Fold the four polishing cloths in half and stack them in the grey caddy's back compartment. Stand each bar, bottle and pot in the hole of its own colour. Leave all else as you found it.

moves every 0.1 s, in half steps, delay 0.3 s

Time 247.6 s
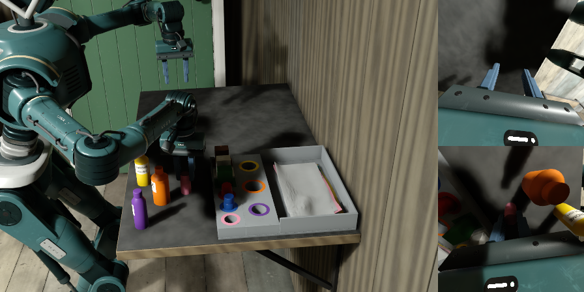C530 R471686530499600500401499512024e434630464 L460654618500600500401500486049e428615684

R499446498
R503446495500498500500e501472498
R507454488500498500505
R517464477500498500500
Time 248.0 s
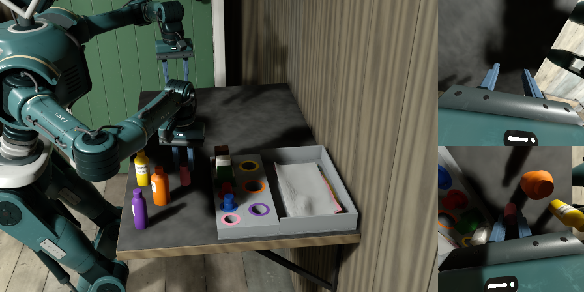C530 R471678530500600500401500512024e434627464 L460654618500600500401500486049e428615684

R524476465500496500500
R533488454500494500500
R538496447499494498500
R541500442499492498500
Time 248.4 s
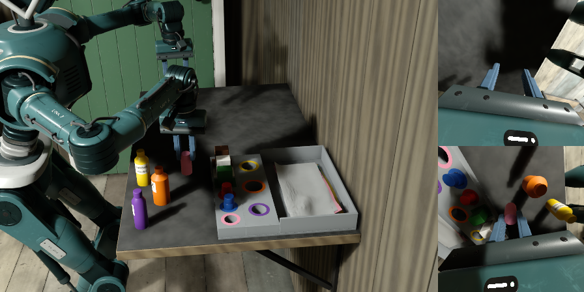C530 R473669526500600500401499510024e433622463 L460654618500600500401500486049e428615684

R541500442500492500500
R541500442500494500500
R541500442499494498500
R542500441499492498500
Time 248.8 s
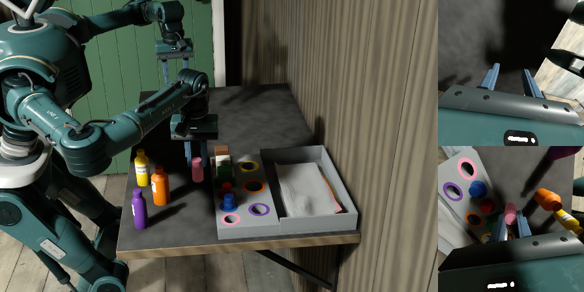C530 R481668515500600500400500505024e430622460 L460654618500600500401500486049e429615684

R541500442500492500500
R541500442500492500500
R539502444498494499500
R535508452498494499500
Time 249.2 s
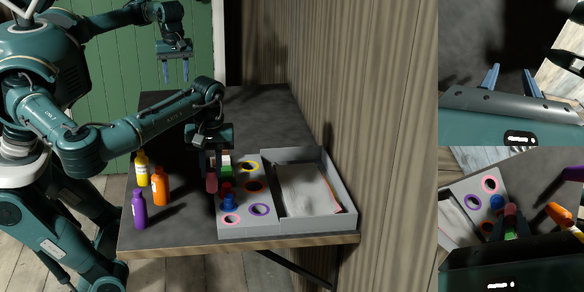C530 R490668502500600500400500500024e429622459 L460654618500600500401500486049e428615684

R529514459e505494503
R520522472500496500500e501500502
R510522485e498506501
R505522495
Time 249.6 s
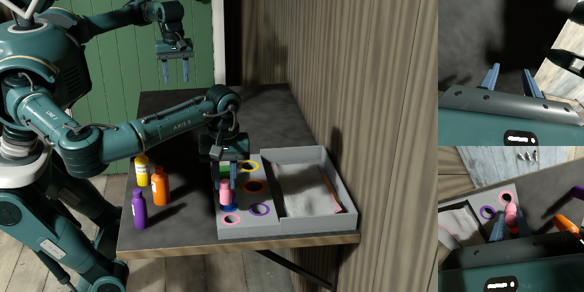C530 R498669491500600500400500495024e430622460 L460654618500600500401500486049e428615684

R501518498
hold
hold
hold
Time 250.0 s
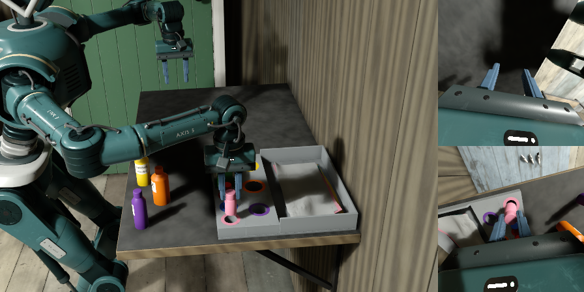C530 R500673488500600500400500493024e430622460 L460654618500600500401500486049e428615684

R500502500
R499506502
R499508502
R499508502
R499508502
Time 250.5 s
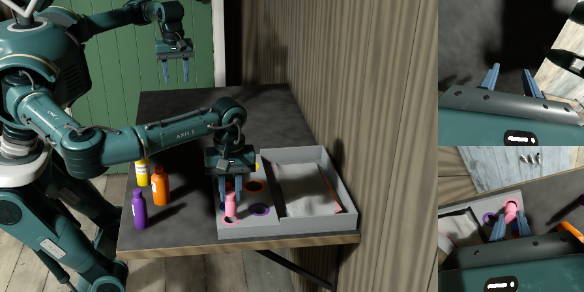C530 R500674488500600500400500493024e430623460 L460654618500600500401500486049e428615684

R499510502
R500510500
R500508500
R500508500
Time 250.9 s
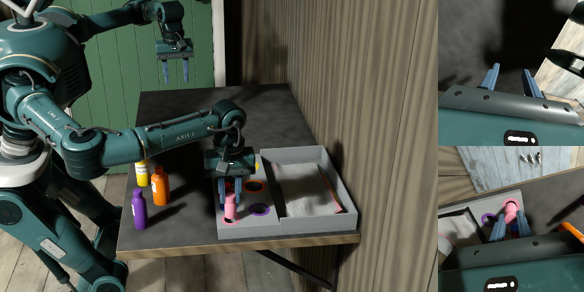C530 R500676489500600500400500493024e430624460 L460654618500600500401500486049e428615684

R500510500
R500510500
R500510500
R500510500
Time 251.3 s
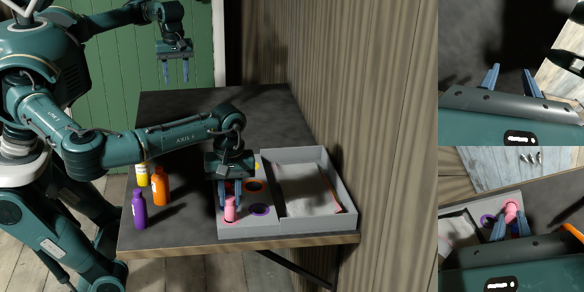C530 R500678489500600500400500493024e430624460 L460654618500600500401500486049e428615684

R500512500
R500510500
R500510500
R500510500
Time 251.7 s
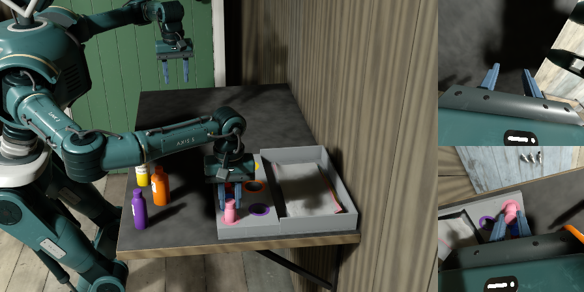C530 R500680489500600500400500493024e430625460 L460654618500600500401500486049e428615684

R500510500
R500510500
R500510500
R500510500
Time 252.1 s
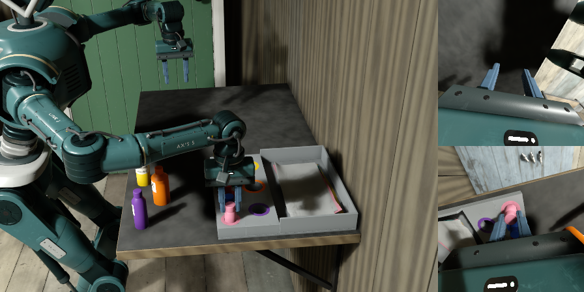C530 R500683489500600500400500493024e430626461 L460654618500600500401500486049e428615684

R500508500
R500506500
R500506500
R500506500
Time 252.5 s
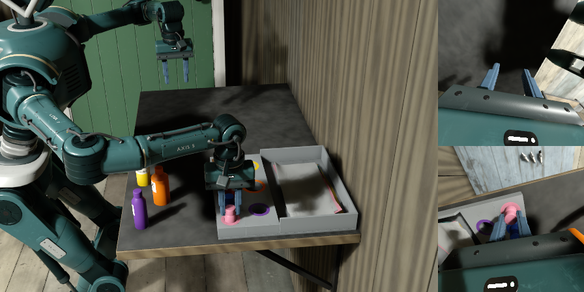C530 R499685489500600500400500493024e430627461 L460654618500600500401500486049e428615684

R500500500
hold
hold
hold
hold
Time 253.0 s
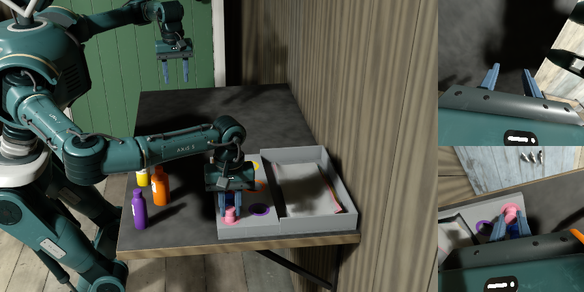C530 R499685489500600500400500493024e430627461 L460654618500600500401500486049e428615684

hold
R500500500500500500513
hold
hold
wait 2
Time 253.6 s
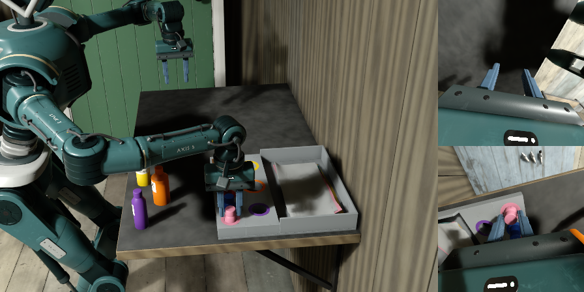C530 R499685489500600500400500493034e430627461 L460654618500600500401500486049e428615684

hold
R500494500
R500486500
R500474500
R498466501
R488458501499496502500
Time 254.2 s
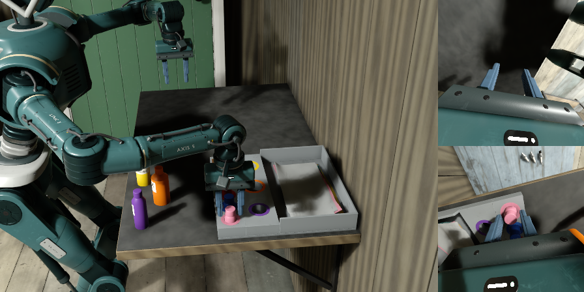C530 R499685489500600500400500493037e430627461 L460654618500600500401500486049e428615684

R474456503499490502500
R455458503500482500500
R439462506500476500500
R427468507500470500500
